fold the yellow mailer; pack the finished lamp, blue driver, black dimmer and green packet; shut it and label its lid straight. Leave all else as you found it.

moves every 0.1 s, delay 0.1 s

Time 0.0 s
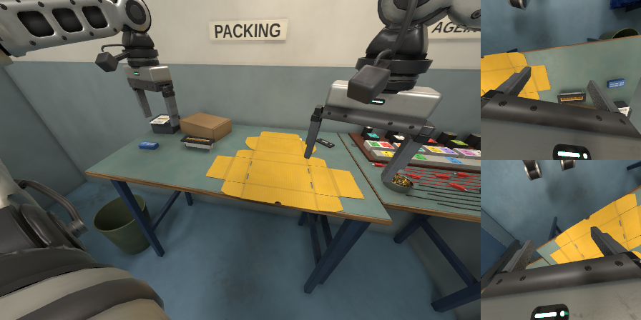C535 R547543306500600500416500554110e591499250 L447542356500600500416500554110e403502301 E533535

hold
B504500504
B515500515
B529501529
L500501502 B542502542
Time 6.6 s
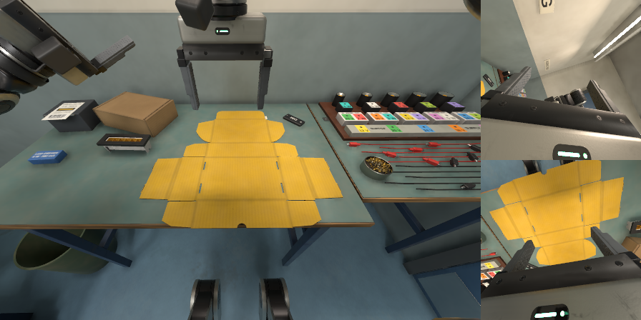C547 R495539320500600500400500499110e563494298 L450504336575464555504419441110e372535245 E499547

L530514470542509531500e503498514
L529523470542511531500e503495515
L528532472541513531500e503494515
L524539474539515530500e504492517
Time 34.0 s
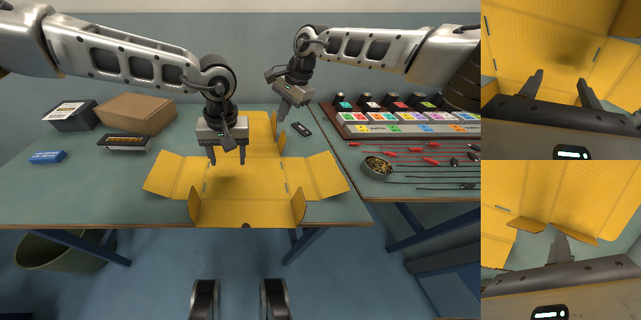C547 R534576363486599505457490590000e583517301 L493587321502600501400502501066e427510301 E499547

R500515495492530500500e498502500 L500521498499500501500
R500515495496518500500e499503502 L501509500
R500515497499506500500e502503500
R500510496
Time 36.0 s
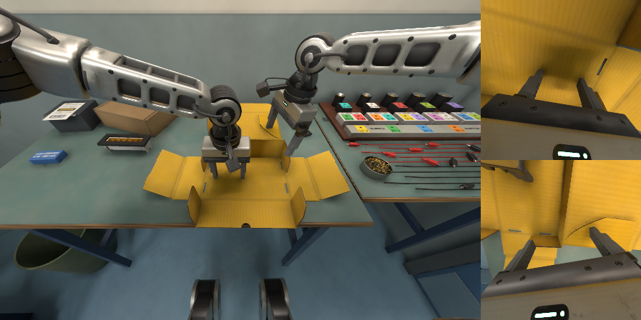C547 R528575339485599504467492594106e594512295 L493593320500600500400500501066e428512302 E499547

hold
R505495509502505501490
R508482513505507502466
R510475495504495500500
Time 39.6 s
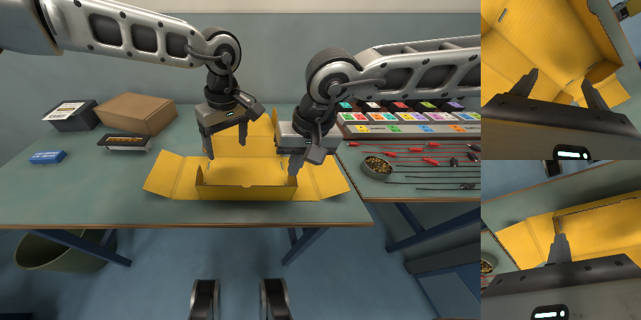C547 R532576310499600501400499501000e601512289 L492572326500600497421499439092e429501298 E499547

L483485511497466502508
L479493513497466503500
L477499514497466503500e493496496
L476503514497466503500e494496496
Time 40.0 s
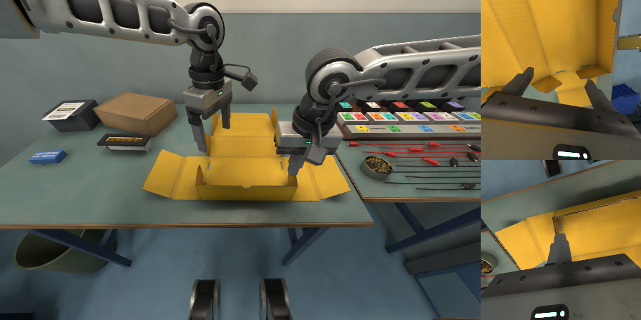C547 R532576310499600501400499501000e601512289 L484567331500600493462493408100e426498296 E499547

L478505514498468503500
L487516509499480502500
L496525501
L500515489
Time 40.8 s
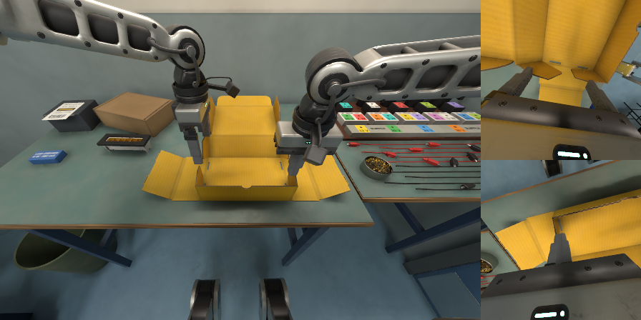C547 R532576310499600501400499501000e601512289 L476573326500600493499493400104e419497293 E499547

L500512479506500500481
L500514489504500500500e499496497
L500512497501500500473
R500508497 L500511502
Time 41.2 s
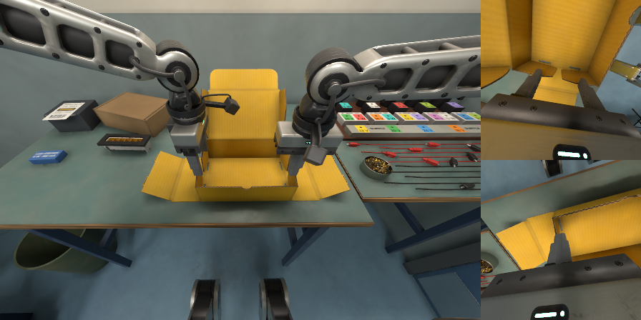C547 R532577310500600501400500501000e601512290 L476577319500600501499501400045e416494290 E499547

L500507504
L500507504
hold
hold
R502494496
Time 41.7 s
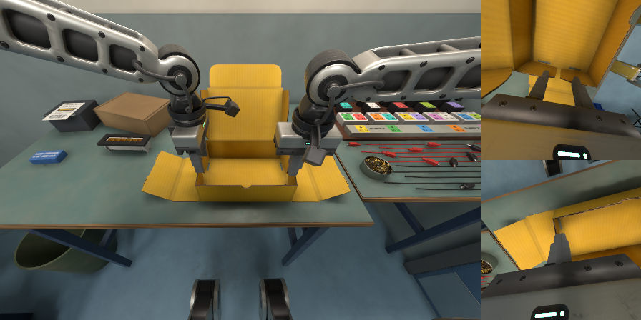C547 R532577310500600502400500501000e601512290 L476577319500600501499501400044e416494290 E499547

R507483497
R523483507500500502500
R541489515500500503500
R550494518499500503500
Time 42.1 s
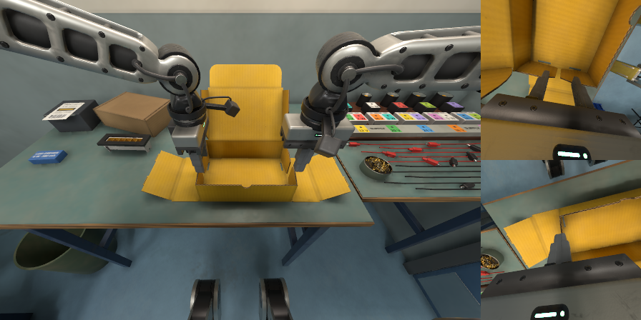C547 R537572311499600501400499501000e606511286 L477577319500600501499501400044e417494290 E499547

R551497518499500503500e529510468
R551501518500500503500e524511470
R549506518500500503500e520512473
R544517517500500503500e514513480
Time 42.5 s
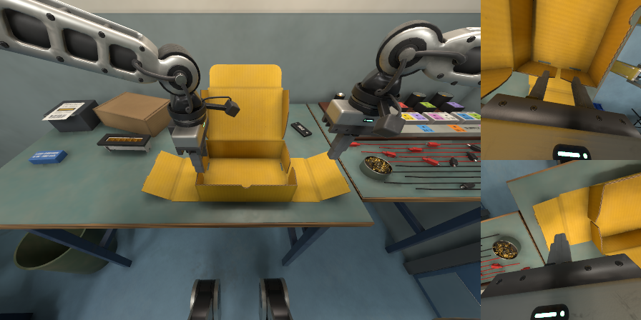C547 R559570318493600500400493501000e618516272 L476577319500600501499501400044e416494290 E499547

R535528516500499503500e510513486
R517540510500499503500
R499545506500500504500
R485529502500500510500
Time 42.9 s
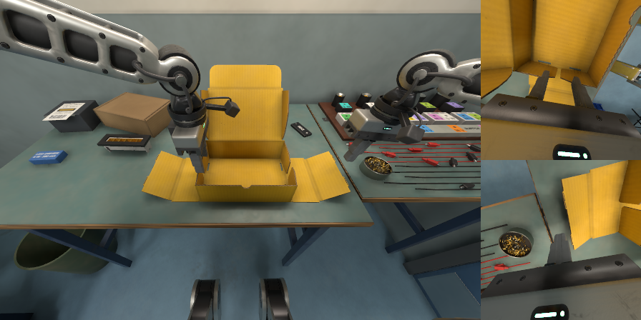C547 R574584324487599500401487500000e623524266 L476577319500600501499501400044e416494290 E499547

R476506501501500515516
R474492501501500512500
R473490500500500506512
R480484501503501500500
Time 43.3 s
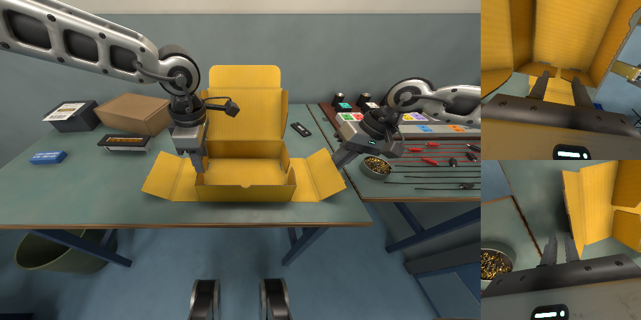C547 R566587324472596501404472500016e623526266 L476577319500600501499501400044e416494290 E499547

R486480501505502495509
R487476501507502494500e496485504
R485477501507502493508e494485507
R482479501507502493500
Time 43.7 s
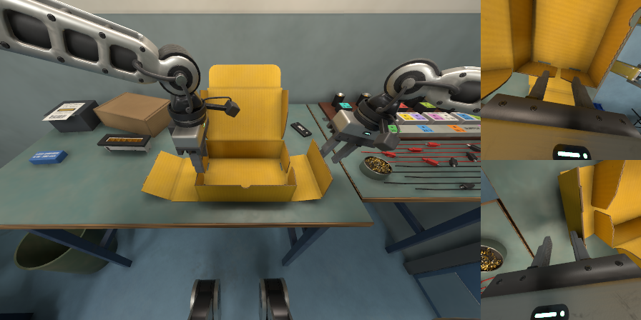C547 R558577324477597510403477501045e621520269 L476577319500600501499501400045e416494290 E499547

R479482501507501493509
R477485501507501493500
R476489501507501494509
R475493501508501494500
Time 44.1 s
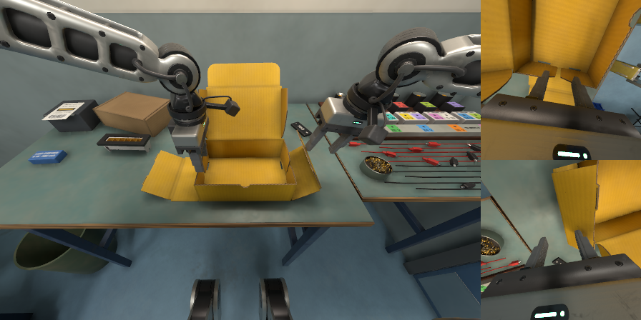C547 R549569324488597521401488501062e616515275 L477577319500600501499501400044e416494290 E499547

R475497501507500493508
R475500501507500493500
R475504501507500494500
R479510501509500496500e480493517
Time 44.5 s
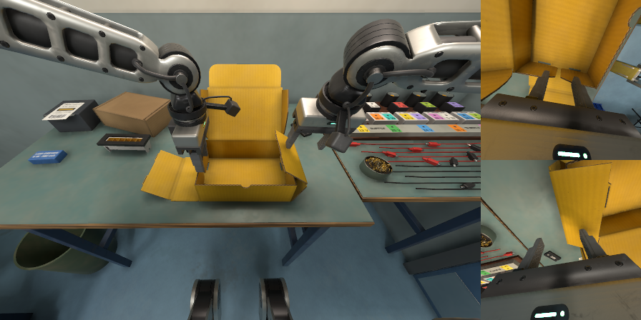C547 R540567324497595531400497501070e609511282 L477577319500600501499501400044e416494290 E499547

R483515501510500498500
R487517501511500500500
R489518501510499501489
R491519500508499500500
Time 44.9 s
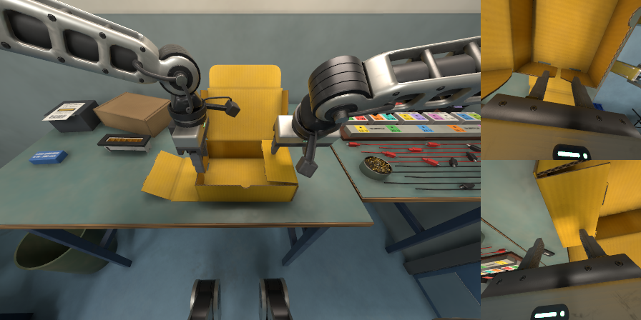C547 R532573325501589546400500501070e601510289 L477577319500600501499501400044e416494290 E499547

R494519500507500500485
R499517501506500500500
R504516501504500500485
R506514501
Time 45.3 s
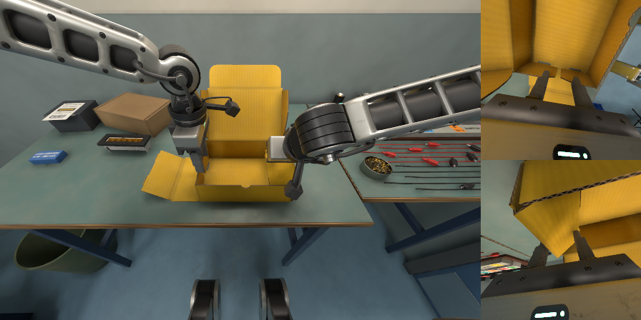C547 R529580325500583556400500501047e599515292 L477577319500600501499501400044e416494290 E499547

R506513500500500500490
R507511501500500500488
R508512501499500499490
R509513501498500493491
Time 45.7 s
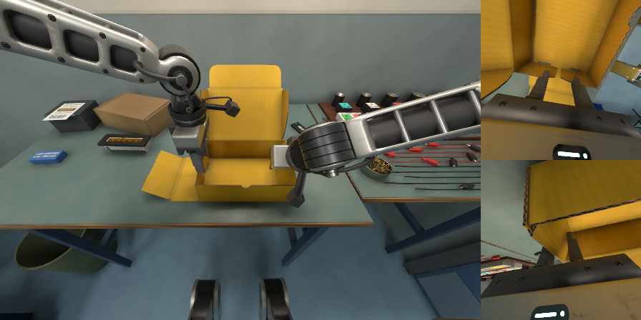C547 R532584325500581559400499500022e601518292 L477577319500600501499501400044e416494290 E499547

R509514501498500489500
R507517501498501491500
R506521501
R504520501
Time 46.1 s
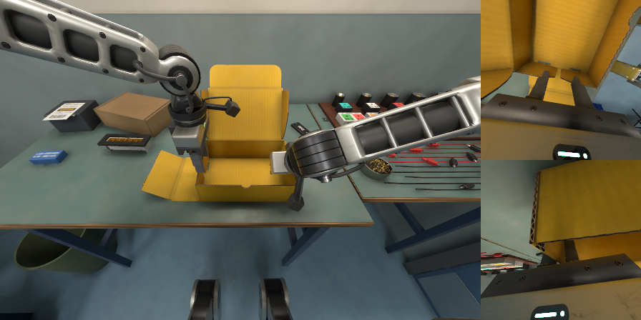C547 R534589325507581558400509500015e597519295 L477577319500600501499501400044e417494291 E499547

R504520501e495505504
Re496505503
R504516502
hold
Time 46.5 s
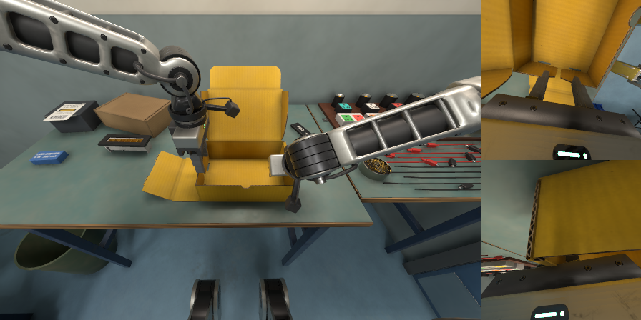C547 R534590325508582556400509501015e597519295 L477578319500600501499501400044e417494291 E499547

hold
R504508503 L498495503
R504502504 L494484503499502500490
R504500505 L485482505500511499500
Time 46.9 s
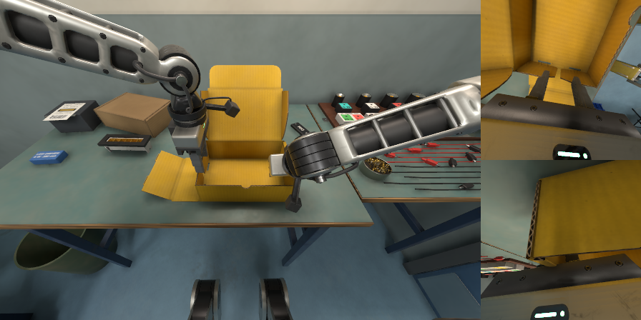C547 R534590324508583555400509501015e597519295 L476577319500600501499501400045e416494290 E499547

L475488505500520498486
L470494505500525498500
L469495505501526498488
L469496505501526498500
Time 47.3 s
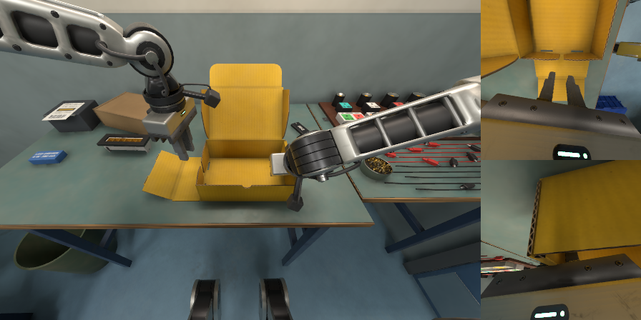C547 R534590324508583555400509500014e597518294 L465571321503600500469501405011e402497283 E499547

L469499505501526498489e476511484
L469501505501526498500e478511484
L468502504501526498500e479513484
L469504504502526498500
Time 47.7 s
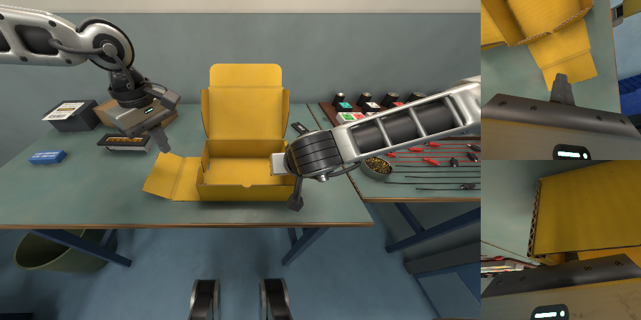C547 R534590324508583555400509500014e597518294 L451570323507600500435505424000e392503276 E499547

L470506505502525498500
L473511505502525498500
L477518504502526498500
L486525503503526498500
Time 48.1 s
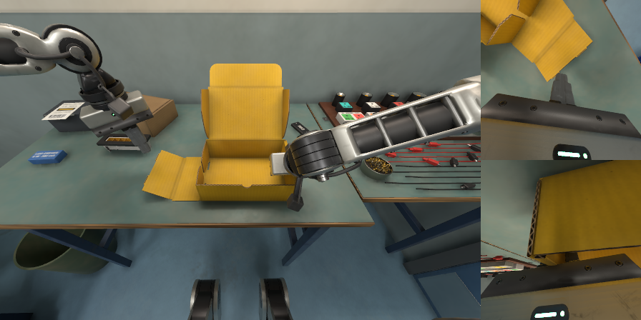C547 R534590324508583556400509500014e597518294 L438573325511599500411510455000e385510270 E499547

L496530502503526498500
L503532501503526499500e501510506
L506529501504524497500e502508506
L515516501503514491500
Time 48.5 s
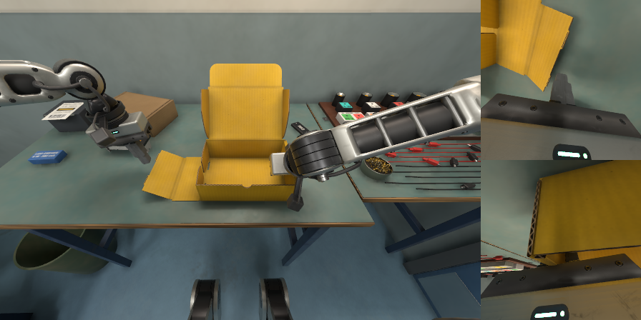C547 R534590324508583555400509500014e597518294 L436585325513599500402513488000e384514271 E499547

L523501500501504486516
L526491500500501488500
L526489500500500493526
L520486500503499500500
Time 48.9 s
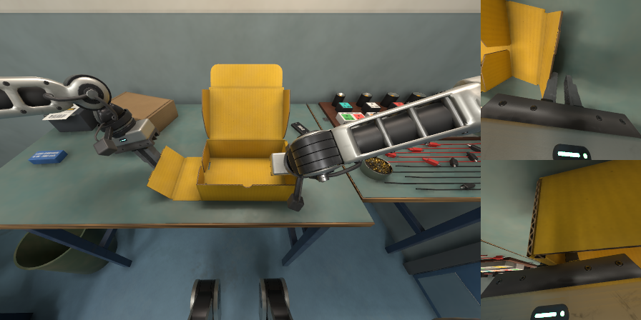C547 R535590324508583556400509500014e598518294 L446585326530595500405530501027e384517272 E499547

L514480500505498505509
L514475500507498506500
L515477500507498507509
L517480500507498507500e512480507
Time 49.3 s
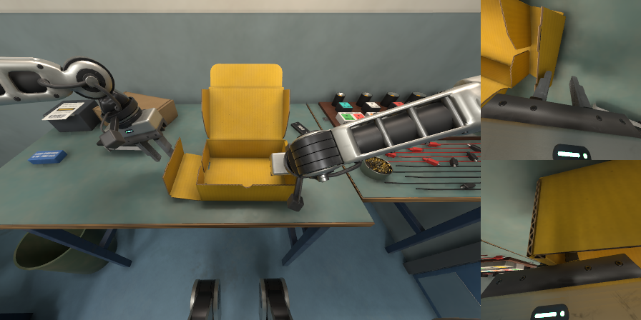C547 R534590324508583556400509500014e597518294 L451578325525597507403525501036e386513273 E499547

L520482500508498507509e514479508
L522485500508499506500e517481511
L524489500507499506508
L524493500507499506500
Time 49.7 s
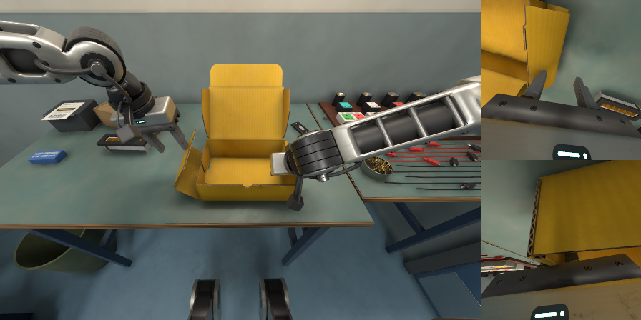C547 R534590324508583556400509500014e597518294 L460570325514597520401514501053e392504277 E499547

L525496500507500507509
L525500500507500507500
L524504500508500506500
L521509500509500504500
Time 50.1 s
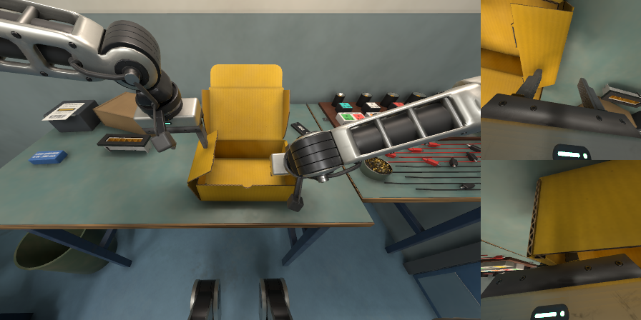C547 R534590324508583556400509500014e597518294 L471568325504595531400504501070e403498284 E499547

L517514500510500501500e521495510
L513517500511500500500
L510518500511500500489
L508519500509501499500
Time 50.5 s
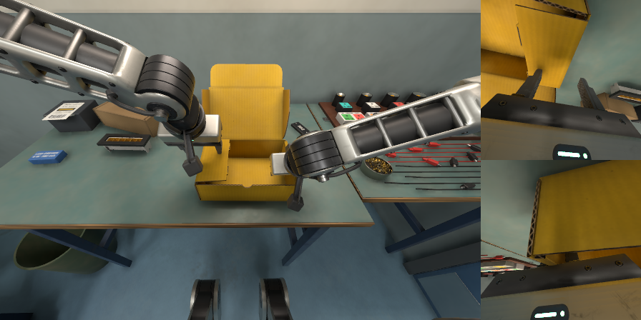C547 R534590324508583556400509500014e597518294 L479574325500588548400500501065e415495290 E499547

L505519500507501499488
L501517500505500500500
L497515500504500501485
L494513500
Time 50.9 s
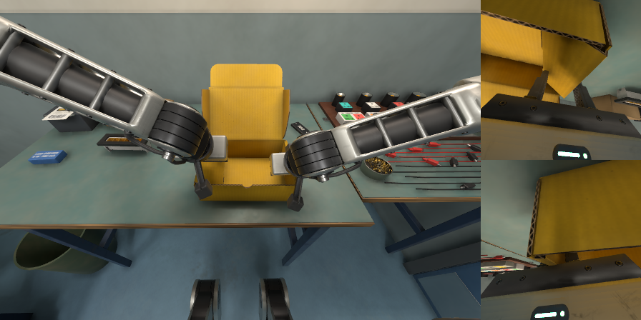C547 R534590324508583556400509500014e597518294 L481580325501583556400501501047e418499293 E499547

R500502502502500499500 L495513500500500499486
L493511501
L494513500499500501490
L493514501498500506490
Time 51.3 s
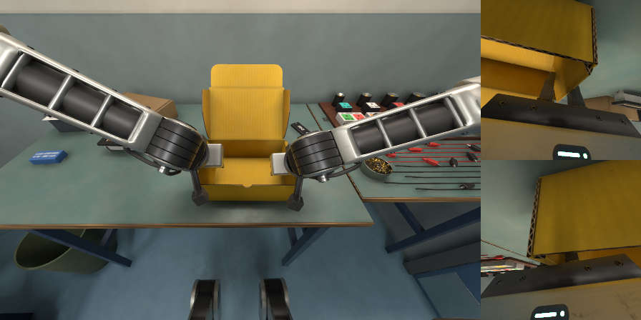C547 R534590325508582556400509501014e597518294 L478584325501581559400500501018e416502294 E499547

L493515501498500510500
R501506502 L495519501498500508500
R501510502 L496523500
R501513501 L497522500
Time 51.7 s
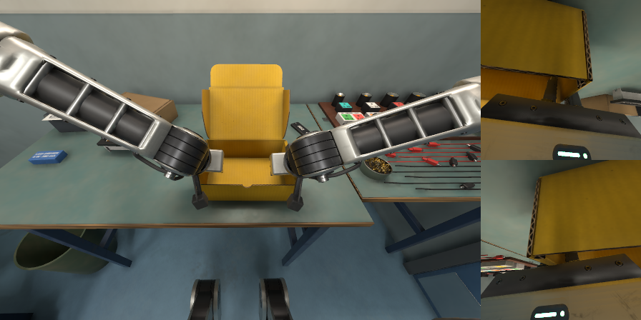C547 R534590325508582557400509501014e597518294 L476588326494581559400492502014e420502296 E499547

R501516501 L498521500
R501517501 L498519501499500502497
L498517501500501502507
hold
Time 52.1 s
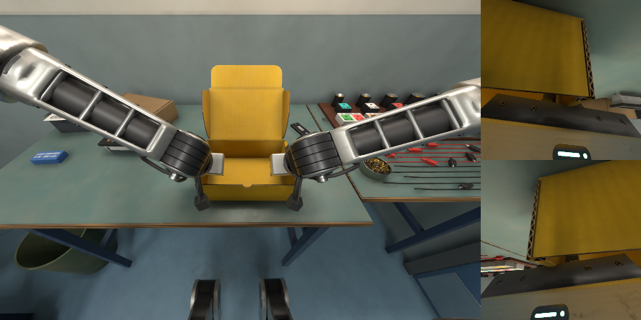C547 R535590325508583556400509501015e598519295 L476590326493583556400492501014e420504298 E499547

hold
hold
hold
R501516503 L498516503
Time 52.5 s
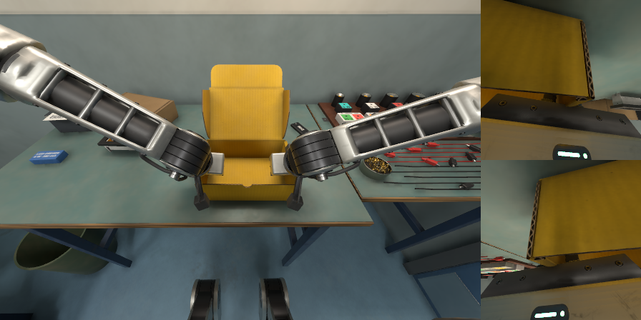C547 R534590325508583555400509501014e598519295 L476590325493583555400491501014e420504297 E499547

R501517503 L498518503
hold
hold
hold
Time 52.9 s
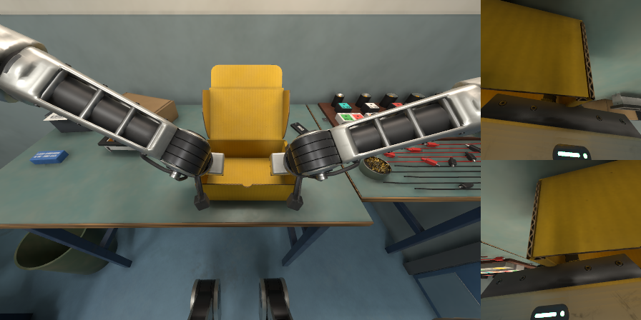C547 R534590325507583555400509501014e598519295 L476591326493583555400491501014e420504298 E499547

hold
hold
L498517503
hold
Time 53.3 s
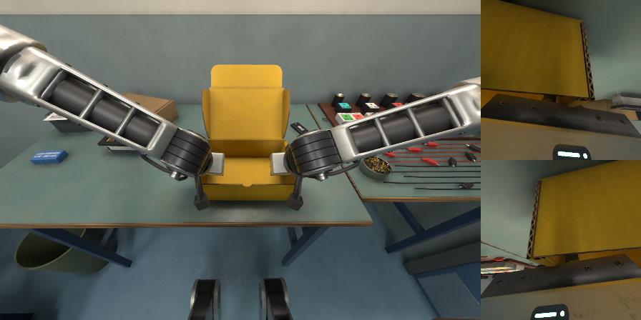C547 R534590325507583555400509501014e598519295 L476591326493583555400491501014e420504298 E499547

R501514503503500499516 L499514503504500500516
R500506502504500503500 L500505502504500497500e499501500
R501494503502500506500 L501493502502500494500e491495494
R502478503498500505500 L500478502498499495500
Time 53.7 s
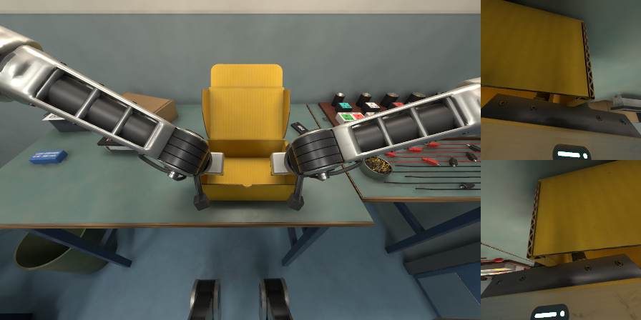C547 R534590324505584554400506500030e599519293 L477590325496584554400495501030e419503296 E499547

R500465502496504506507 L501463501494496494511
R500464499495513510500 L500455499493488491500
R502468499496521512508 L493457500492481489510
R504470499497524513500e506489491 L480467505492478489500
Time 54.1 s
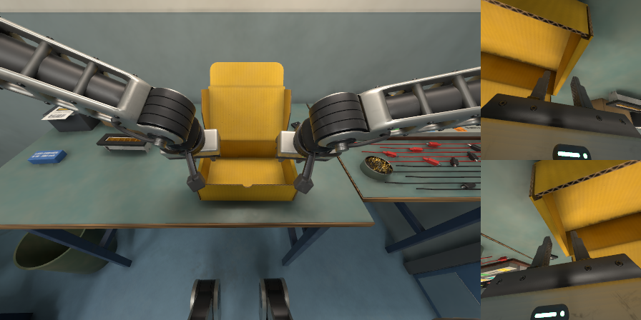C547 R535576324500588548401492514046e605512287 L476574324501589546401507488051e410495287 E499547

R509473500497524513507e510490487 L468481509492477490511
R518480503496524513500 L460494513492477491500
R526488506495525512508 L457503516491476491511e474512484
R529494508496525512500 L456507517491476492500
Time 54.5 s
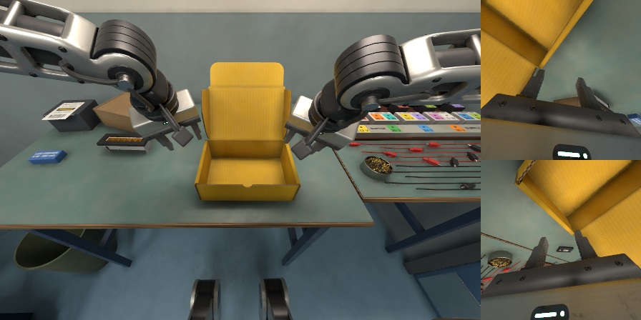C547 R539566324499590544414477545052e609510282 L464566328501593536411517458062e400497280 E499547

R530498509496525512500 L456506517492476493500
R530500509496525511500 L456506516492476494500
R529499510495525510500 L456506517492476495500
R528499513495525510500 L456507517491475496500
